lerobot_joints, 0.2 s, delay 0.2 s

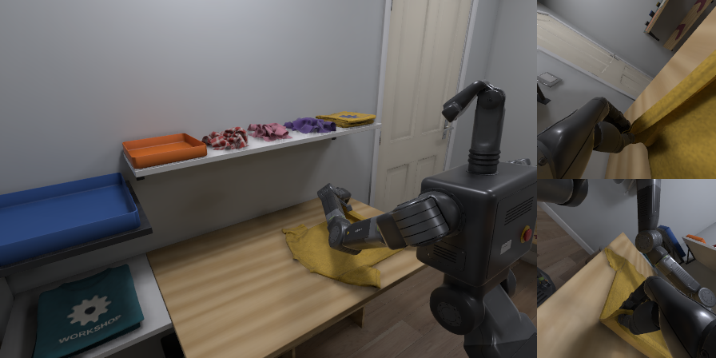R joints 55 74 -78 134 92 -30 -49, 299 -133 845, 20 26 -95, 0 97 26, 0, tips 14 36 125, 20 49 125, 4 49 126, -13 47 122, -28 49 109. L joints 55 -5 -35 54 64 -50 -69, 627 -131 843, 40 -31 -86, -8 92 -37, 0, tips 15 -39 125, 20 -52 126, 4 -49 126, -12 -47 122, -28 -49 109. Torso joints 259. Base. Camera -326 833 1493, 81 -47 -35, -52 -85 -5
{"right_j1.pos": 54.8, "right_j2.pos": 74.2, "right_j3.pos": -78.0, "right_j4.pos": 134.2, "right_j5.pos": 92.3, "right_j6.pos": -30.0, "right_j7.pos": -49.1, "right_grip.pos": 0, "right_thumb_x.pos": 14.0, "right_thumb_y.pos": 36.3, "right_thumb_z.pos": 124.9, "right_index_x.pos": 20.0, "right_index_y.pos": 48.9, "right_index_z.pos": 125.1, "right_middle_x.pos": 4.4, "right_middle_y.pos": 48.8, "right_middle_z.pos": 125.9, "right_ring_x.pos": -12.7, "right_ring_y.pos": 47.3, "right_ring_z.pos": 121.8, "right_little_x.pos": -28.0, "right_little_y.pos": 48.7, "right_little_z.pos": 109.4, "left_j1.pos": 54.8, "left_j2.pos": -5.2, "left_j3.pos": -35.0, "left_j4.pos": 53.9, "left_j5.pos": 64.3, "left_j6.pos": -49.8, "left_j7.pos": -69.1, "left_grip.pos": 0, "left_thumb_x.pos": 15.0, "left_thumb_y.pos": -39.0, "left_thumb_z.pos": 125.1, "left_index_x.pos": 19.5, "left_index_y.pos": -51.7, "left_index_z.pos": 125.6, "left_middle_x.pos": 3.7, "left_middle_y.pos": -48.6, "left_middle_z.pos": 126.3, "left_ring_x.pos": -12.4, "left_ring_y.pos": -46.9, "left_ring_z.pos": 121.9, "left_little_x.pos": -28.0, "left_little_y.pos": -49.1, "left_little_z.pos": 109.2, "t1.pos": 259.5, "forward.pos": 0.0, "left.pos": 0.0, "turn_left.pos": 0.0}

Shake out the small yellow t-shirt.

{"right_j1.pos": 49.3, "right_j2.pos": 74.6, "right_j3.pos": -70.1, "right_j4.pos": 135.6, "right_j5.pos": 91.5, "right_j6.pos": -32.5, "right_j7.pos": -47.6, "right_grip.pos": 0, "right_thumb_x.pos": 17.1, "right_thumb_y.pos": 57.1, "right_thumb_z.pos": 117.4, "right_index_x.pos": 20.0, "right_index_y.pos": 37.0, "right_index_z.pos": 120.8, "right_middle_x.pos": 4.8, "right_middle_y.pos": 42.9, "right_middle_z.pos": 123.0, "right_ring_x.pos": -12.7, "right_ring_y.pos": 47.8, "right_ring_z.pos": 121.7, "right_little_x.pos": -27.9, "right_little_y.pos": 48.7, "right_little_z.pos": 109.4, "left_j1.pos": 55.0, "left_j2.pos": -5.3, "left_j3.pos": -34.0, "left_j4.pos": 56.4, "left_j5.pos": 62.0, "left_j6.pos": -51.1, "left_j7.pos": -67.1, "left_grip.pos": 1, "left_thumb_x.pos": 16.9, "left_thumb_y.pos": -58.8, "left_thumb_z.pos": 117.7, "left_index_x.pos": 19.4, "left_index_y.pos": -40.1, "left_index_z.pos": 120.8, "left_middle_x.pos": 4.5, "left_middle_y.pos": -42.1, "left_middle_z.pos": 122.9, "left_ring_x.pos": -12.4, "left_ring_y.pos": -46.9, "left_ring_z.pos": 121.9, "left_little_x.pos": -27.5, "left_little_y.pos": -49.3, "left_little_z.pos": 109.2, "t1.pos": 249.2, "forward.pos": 0.0, "left.pos": 0.0, "turn_left.pos": 0.0}
